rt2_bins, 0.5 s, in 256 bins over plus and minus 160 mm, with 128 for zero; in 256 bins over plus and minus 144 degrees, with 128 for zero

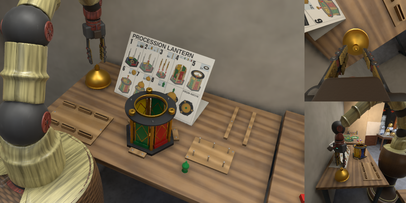R 632 344 145, 0 0 -100, -91 42 0, 46. Base. Camera -234 -559 929, 64 42 -65, 58 -81 4

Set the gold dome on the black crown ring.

0 127 130 94 128 128 128 167 128 128 128
